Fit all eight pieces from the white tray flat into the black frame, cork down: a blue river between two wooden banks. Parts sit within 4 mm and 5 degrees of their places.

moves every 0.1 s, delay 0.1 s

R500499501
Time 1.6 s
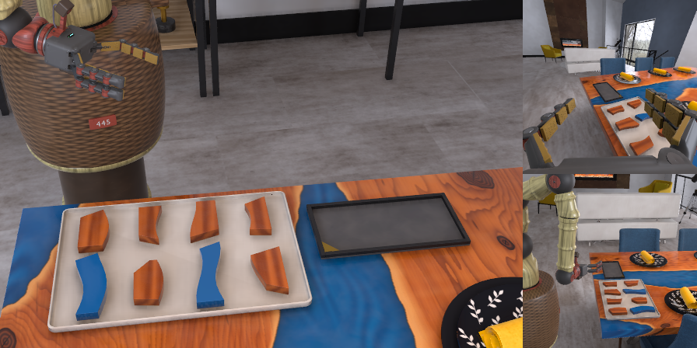C538 R447659529593519468469490405132e383542552

B500505500
B500517500
B500531500
B500542500
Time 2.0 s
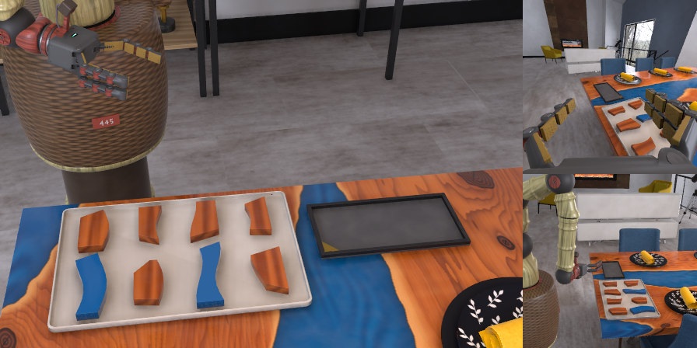C538 R450659530593518468469490405132e386542553

B500546500
B500543499
B500531500
B500515501
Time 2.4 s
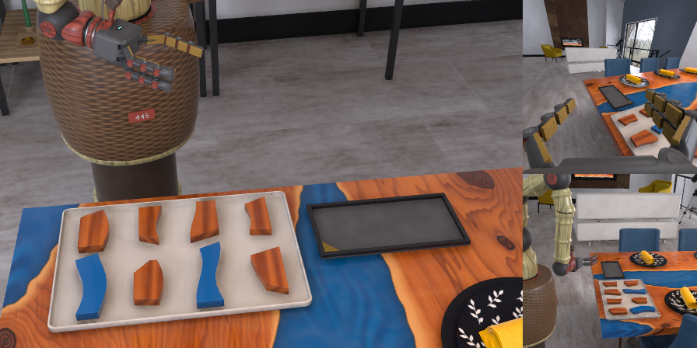C538 R470659538593519468469490405132e403542561

hold
hold
hold
hold
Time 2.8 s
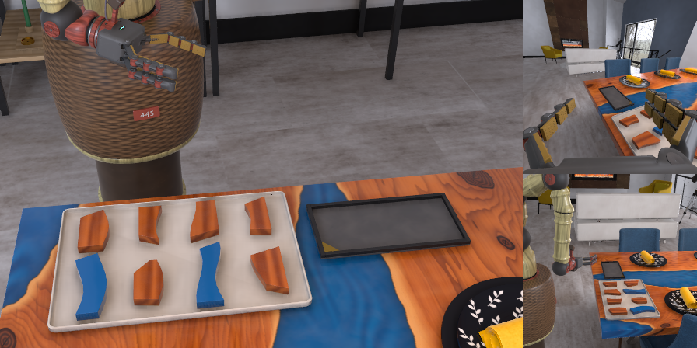C538 R470659537593518468469490405132e406543561

hold
hold
hold
hold
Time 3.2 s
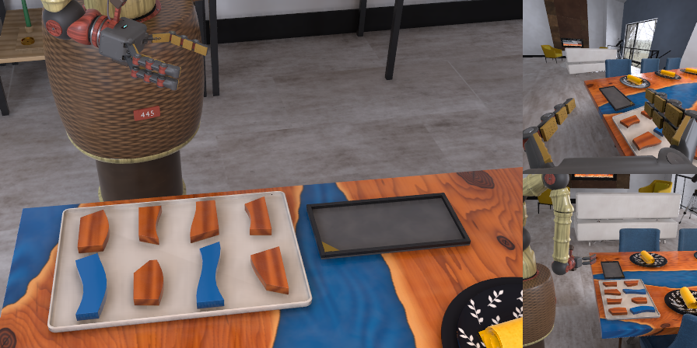C538 R471659538593519468469490405132e406542562

R496498498499497502500
R494497496499493504500
R491495492498490507500
R488496490497488509500
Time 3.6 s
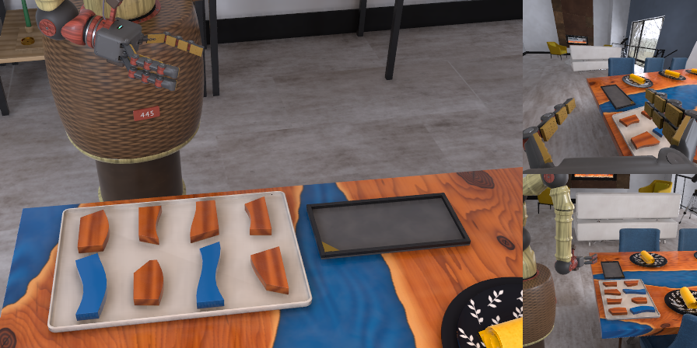C538 R469659536594522474476488404132e406541562

R486495489496486510500
R486495489496485511500
R487495488495485512500
R487495488495486512500
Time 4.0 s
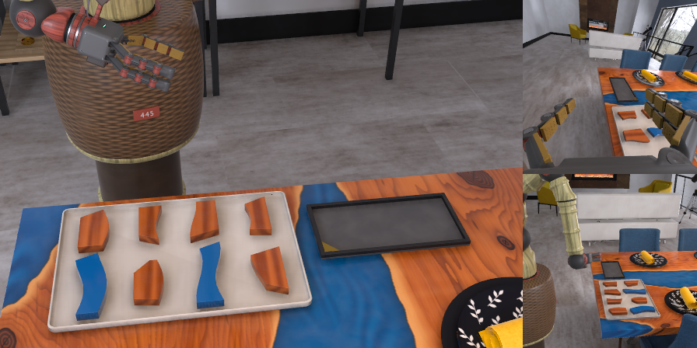C538 R463657531593536492499480402132e407534566

R486495488494486512500
R486495489494487512500
R486495489493487512500
R487495488493487512500
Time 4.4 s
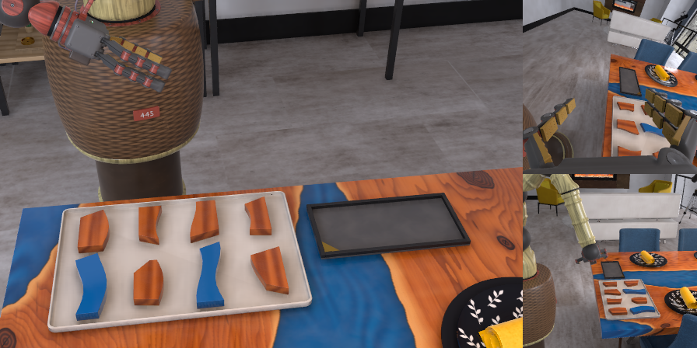C538 R457656525585552506523474406132e410529569

R487495488493487513500
R487496489492488513500
R487495489491488512500
R486495489491488512497
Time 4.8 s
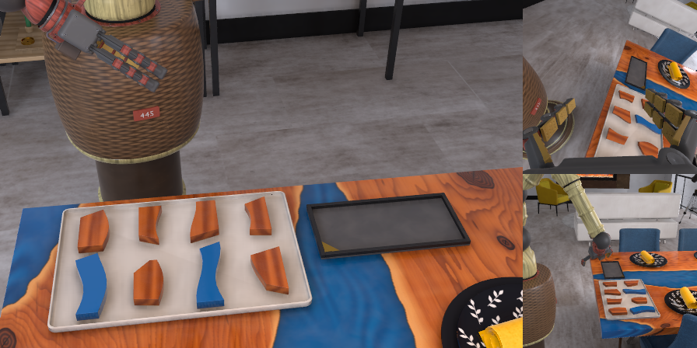C538 R452654520572568515545470416132e413525572

R486494487491489512500
R487495488491489512491
R486495488490489512500
R487495489490489512484
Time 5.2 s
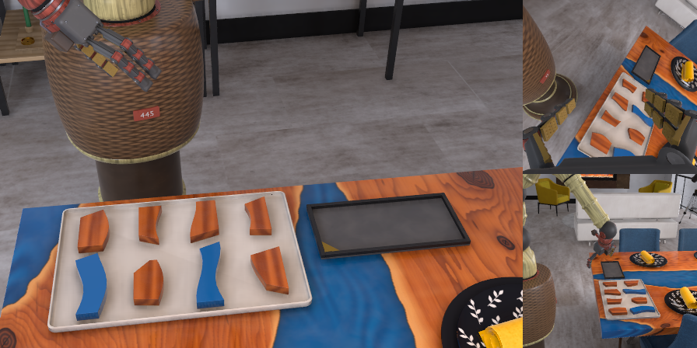C538 R445652513554582515566469431131e417521576

R487495489489489512500
R487495488489489512482
R486494488488490512500
R486495488488490512490
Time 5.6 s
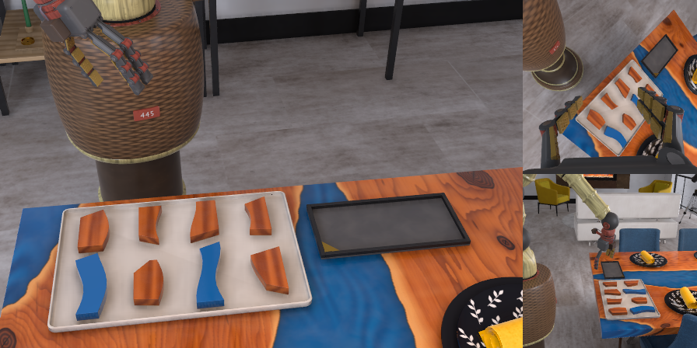C538 R440651509539591510579472446107e419519580

R487494488488490511500
R487495488488490511488
R487495488488490511500
R486495488487490510489
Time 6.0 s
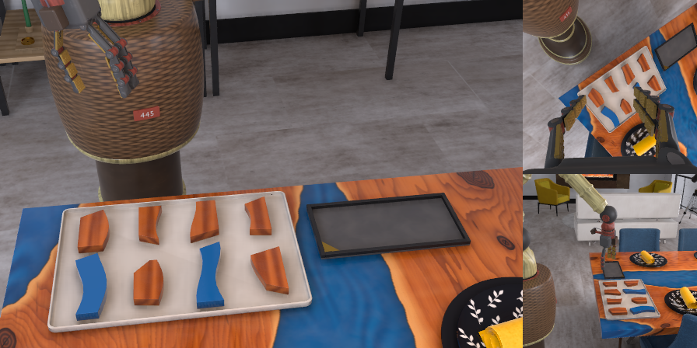C538 R434649503523597497590478464094e421517586

R487494488487490510500
R487494488487490510492
R487494488487490510500
R487495488486491510497
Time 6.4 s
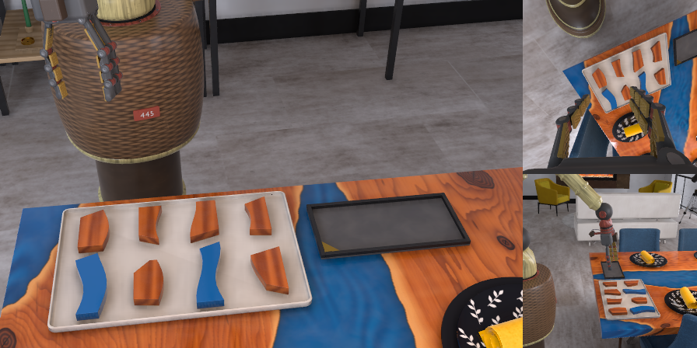C538 R428648497509597479598487484081e422515593

R487494488486490509500
R487494489486490509500
R487494488486491509500
R488495489487491508500
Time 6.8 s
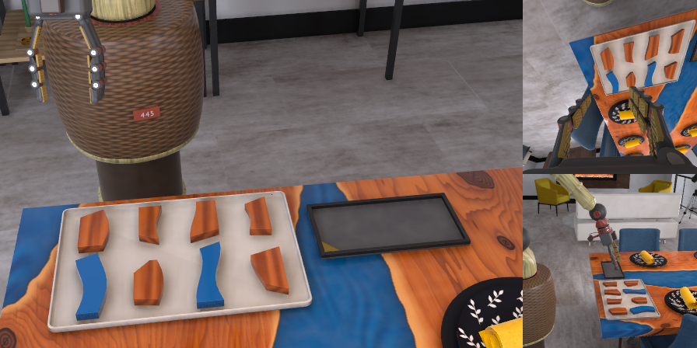C538 R422646491501592460600499499080e423515599

R489495491489492507500
R491495492491493505500
R493496494493495504500
R494497496494497503500
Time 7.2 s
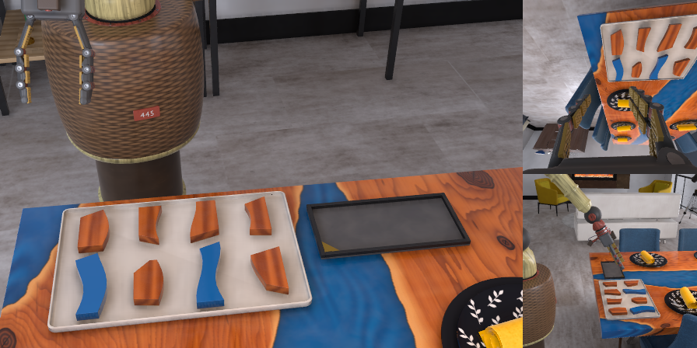C538 R419644487498585448599508510080e422516601

R496498499496498502500
R498498501
hold
hold
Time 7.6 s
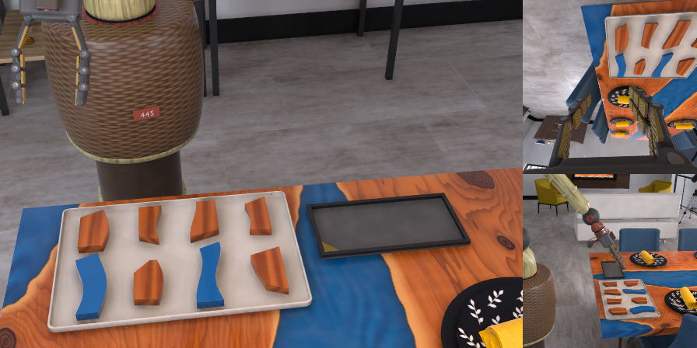C538 R418644486498583445599510511080e422516602

hold
hold
R499498501
R499497502
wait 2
R499499501
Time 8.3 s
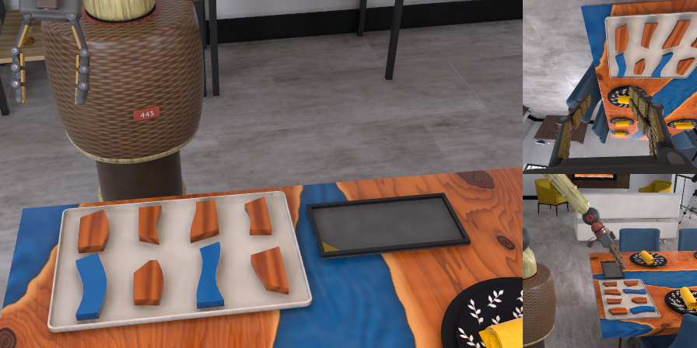C538 R418644486498583445599510511080e422516602

hold
R499500501
R499503501e500505498
R499508501e500511498
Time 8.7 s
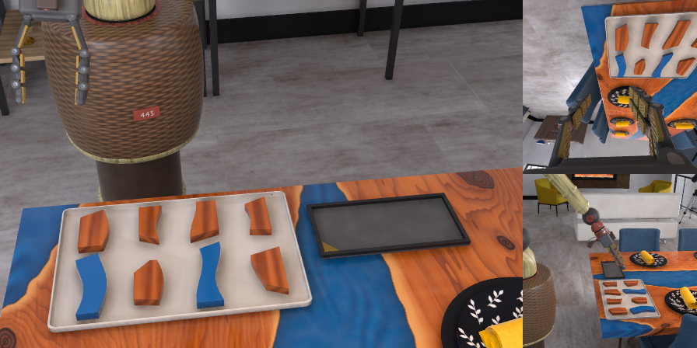C538 R418644486498583445599510511080e422516602

R499514501e500517498
R500518501e500520498
R500523501e500522496
R499525501e500523494
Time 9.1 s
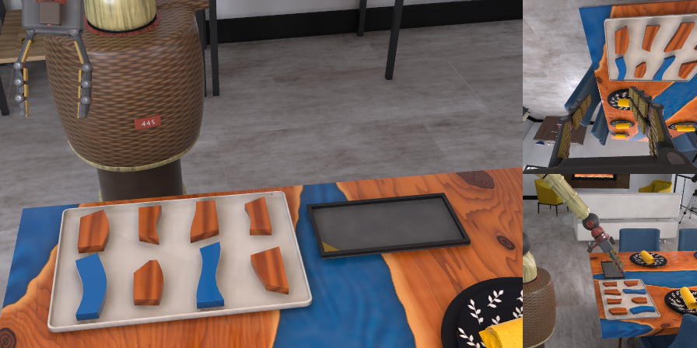C538 R418652486498583445599510511080e422522602

R499522501e500522496
R499519501e500521499
R499520502e500522498
R499519502e500522498
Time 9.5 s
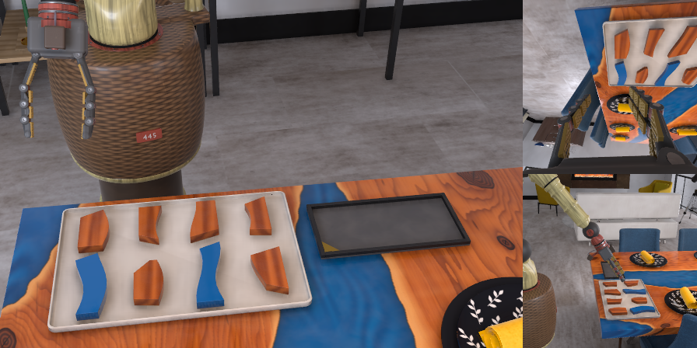C538 R418662486498583445599510511080e422531601

R500519501e500521498
R500518500e500521498
R499520501e500521498
R499518501e500521499
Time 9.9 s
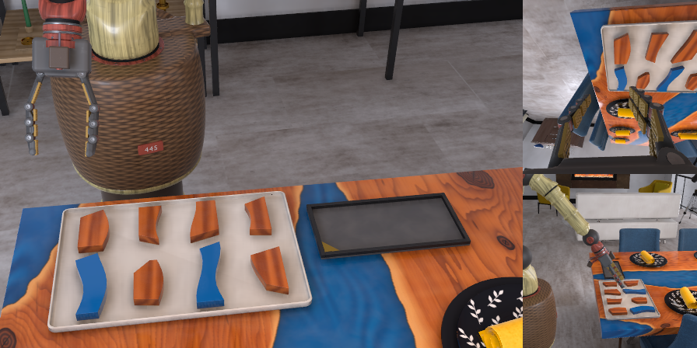C538 R418671486498583445599510511080e422540601

R499519501e500521498
R499519501e500521498
R499520501e500521497
R500518501e500520499
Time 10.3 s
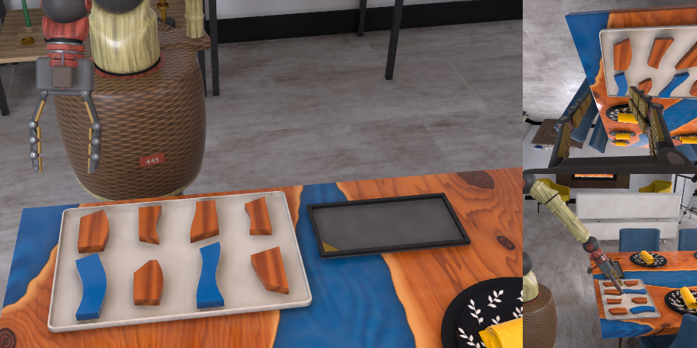C538 R418680486498583445599510511080e422549601

R500518501e500520498
R499518501e500520498
R499518501e500520498
R499518501e500520498
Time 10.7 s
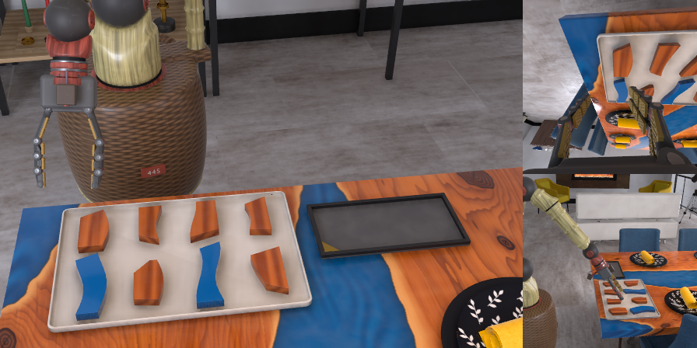C538 R418689486498583445599510511080e422560600

R499517501e500519499
R499516501e500519500
R500513501e500519502
R500508501e500515502
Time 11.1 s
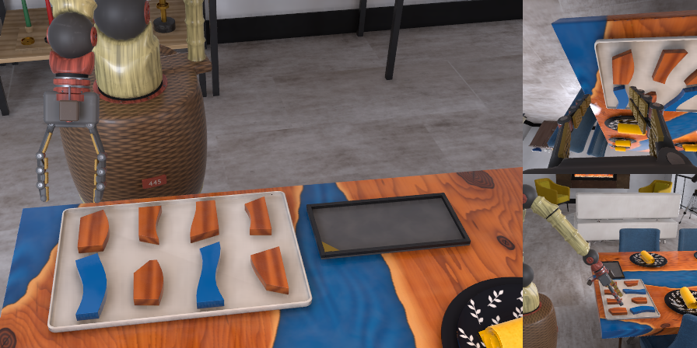C538 R418696486498583445599510511080e422566601

Re500508501
R499499501
R499500501
hold
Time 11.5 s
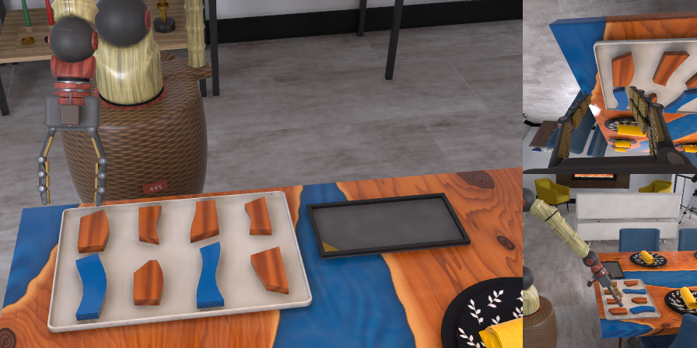C538 R418698487498583445599510511080e422570602

hold
R501501500505500500500
R503503500510500499500
R504505499513500499500
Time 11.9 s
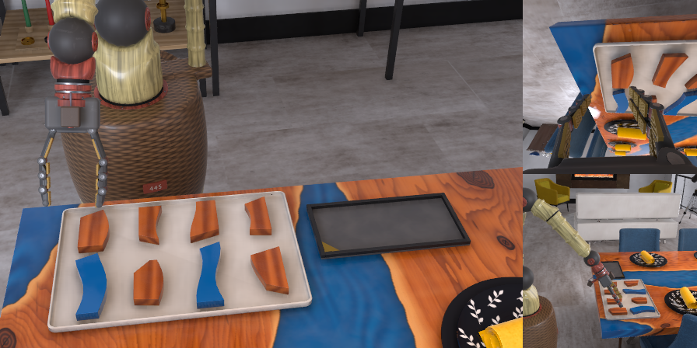C538 R418698487498586449599509511080e422570601

R505507500515500499500
R506508500517500499500
R506507499518500499500
R506507500517500499500
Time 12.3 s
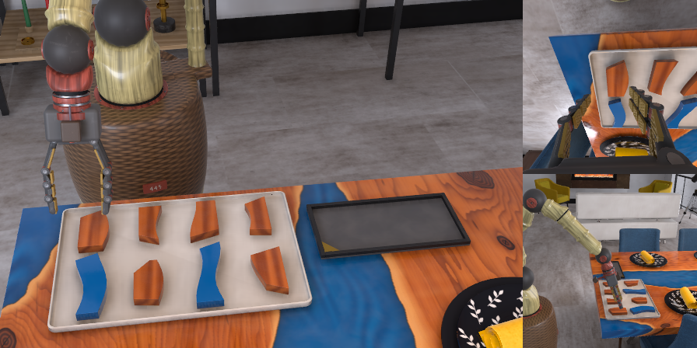C538 R421702486499596470599505513080e422571590

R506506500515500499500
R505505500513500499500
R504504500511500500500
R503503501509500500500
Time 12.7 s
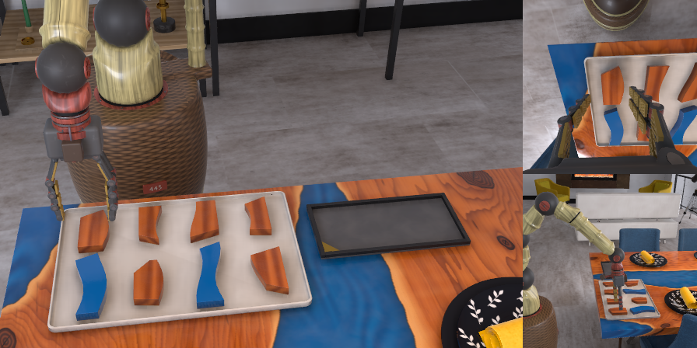C538 R423705485500600492599501514080e423574577

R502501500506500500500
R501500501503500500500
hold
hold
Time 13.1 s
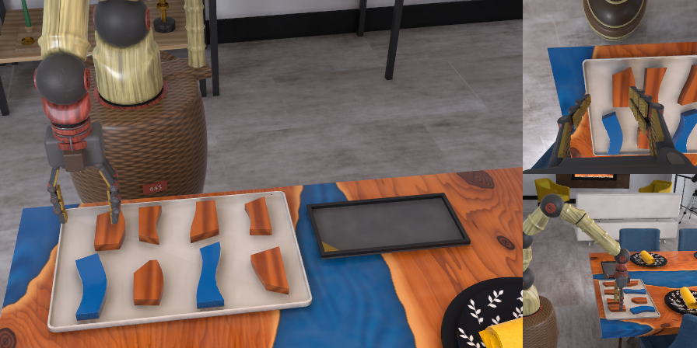C538 R424706485500600500599500514080e423576571

hold
hold
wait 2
R509504502500501500490
R518509504500502500500
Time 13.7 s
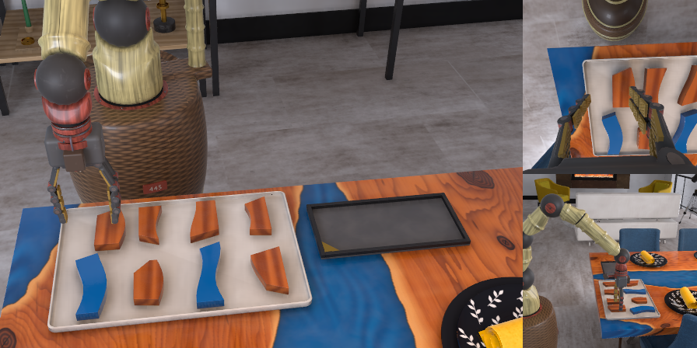C538 R424706485500600500599500514080e423576571

R520511505500502500500
R516508504
R509504503500501499500
R503500502
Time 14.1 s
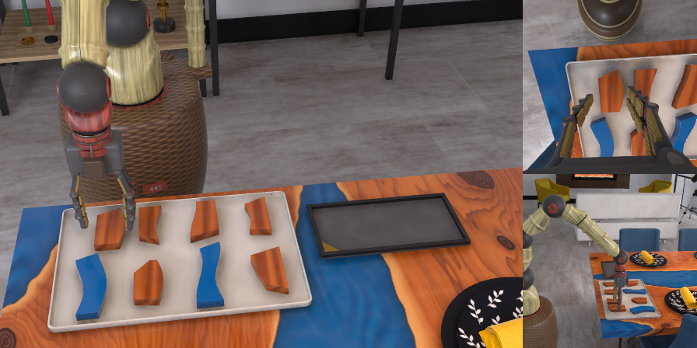C538 R432711487499600500599501512070e426577569

hold
hold
R500502500
R500505500
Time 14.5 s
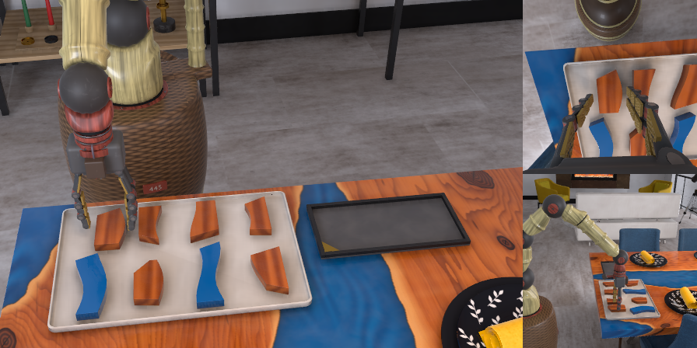C538 R432711487500600500599500511070e426577569

R500506501
R499505501
R499503502
hold
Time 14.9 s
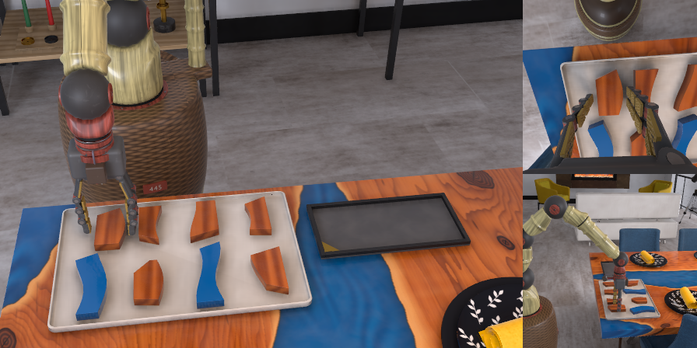C538 R432714487500600500599500511070e426578568

hold
R500498501500500500471
hold
hold
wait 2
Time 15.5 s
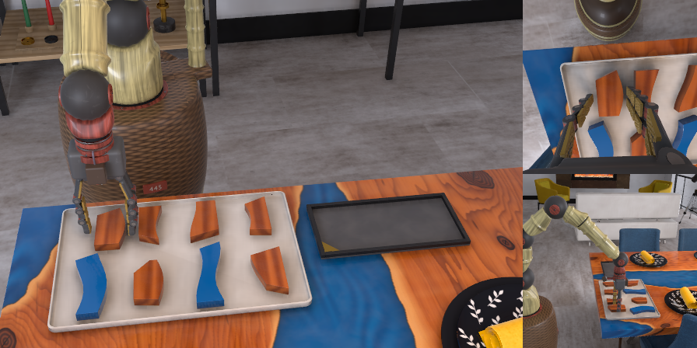C538 R432714487500600500599500511065e426578568

hold
hold
hold
hold
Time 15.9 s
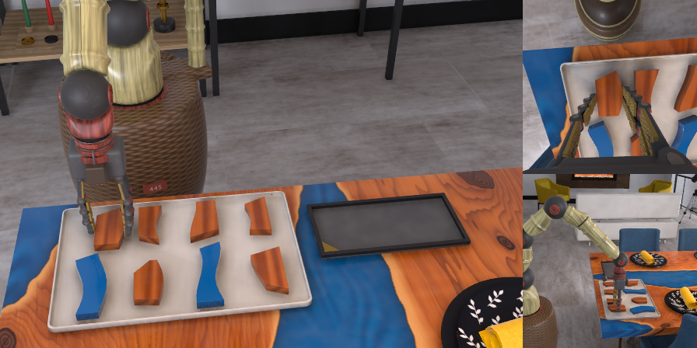C538 R432714487500600500599500511054e426578568

hold
hold
hold
R500488501500499500500
R502477500500497500500
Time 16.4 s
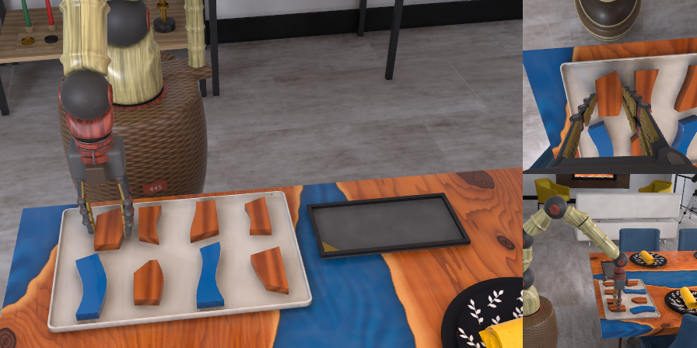C538 R432713487500600500599500511054e426578568

R514470500499493500500
R528471501500488500500
R543481501500485500500
R552493500500484500500
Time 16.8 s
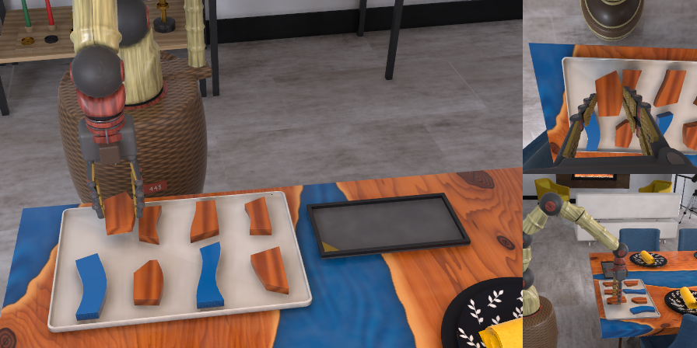C538 R443702487500600500596500527054e430575573

R556499500500483500500
R557499501500483499500
R556499501500483499500
R556498501500483499500
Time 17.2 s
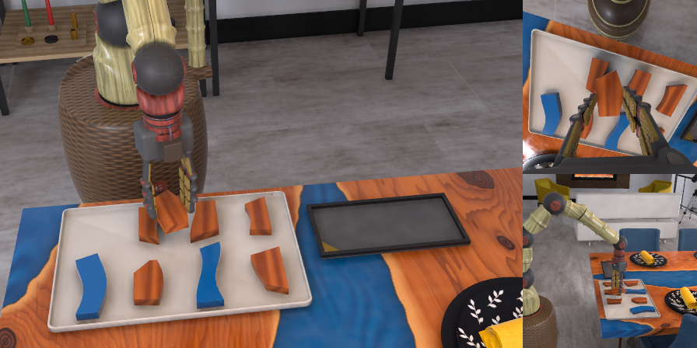C538 R465702487499600500588501547054e436576572

R556499501500483499500
R556499501500484498500
R556498500500484498500
R556498500500483499500
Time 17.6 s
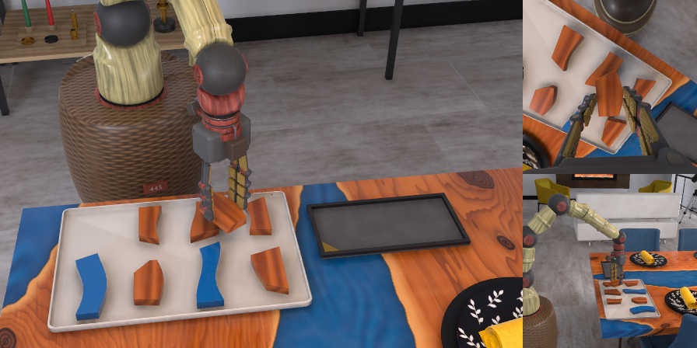C538 R489702488499600500574500567054e446579568

R555499500500483499500
R555499500500483499500
R555498501500483499500
R556498501500484499500
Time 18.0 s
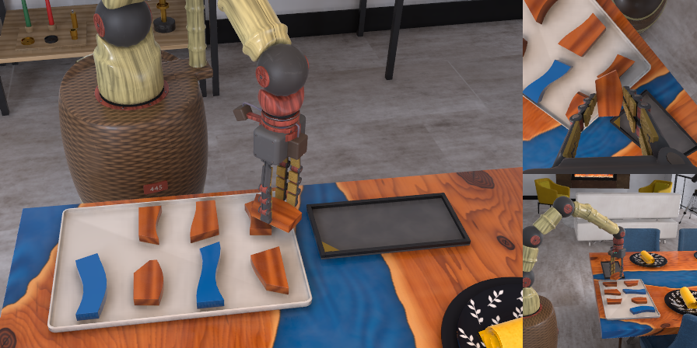C538 R514702488499600500554500584054e458584564

R555499501500484499500
R555498500500483499500
R555498500500483498500
R555498500499484498500
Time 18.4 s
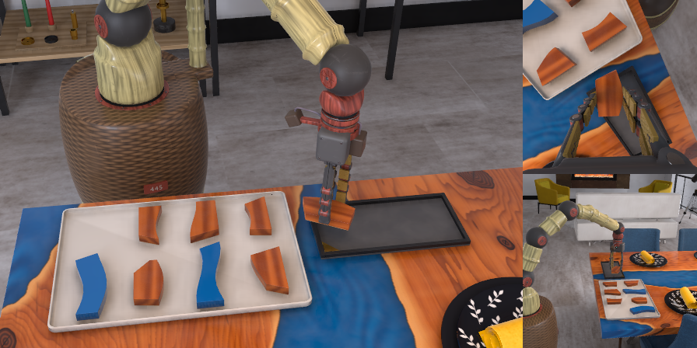C538 R538702488499600501532500595054e472592561

R555499501499484499500
R555498501500484499500
R553499501500484499500
R549500500500485499500
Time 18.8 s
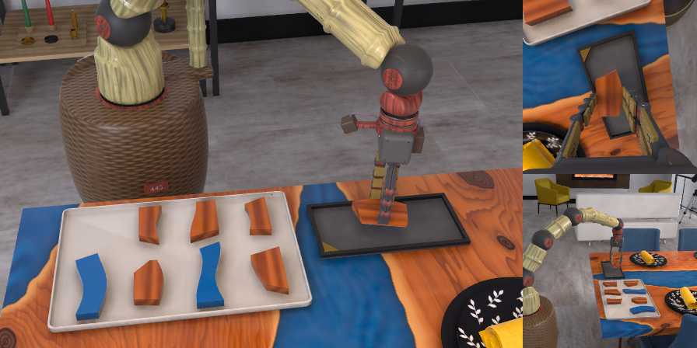C538 R565702488499600501505499600054e489607556

R541502500499487499500
R533505501499489499500
R522508501500492499500
R511510501500495499500
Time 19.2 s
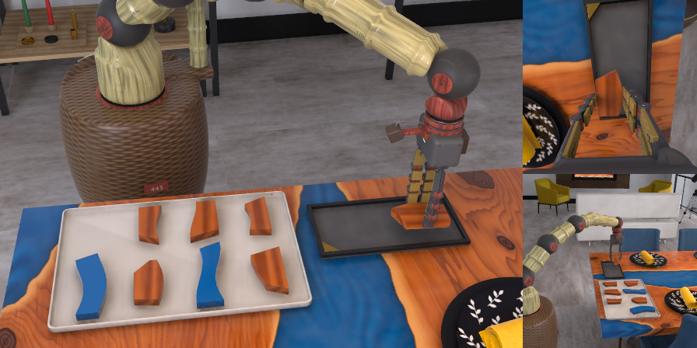C538 R581705488499600500489500599054e500621554

R503506500500497499500
hold
hold
hold
